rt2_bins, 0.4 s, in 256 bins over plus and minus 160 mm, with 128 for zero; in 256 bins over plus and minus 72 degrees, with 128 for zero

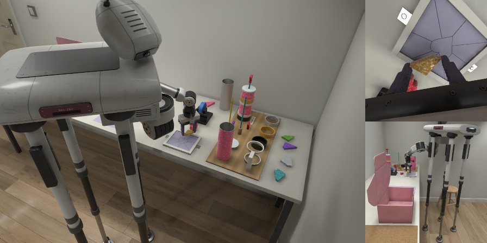R 436 270 50, -1 0 -100, -98 -19 1, 60. Base. Camera 161 -834 1003, 17 77 -61, 98 -21 0

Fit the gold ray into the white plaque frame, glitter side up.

0 127 129 121 129 127 128 127 128 128 128
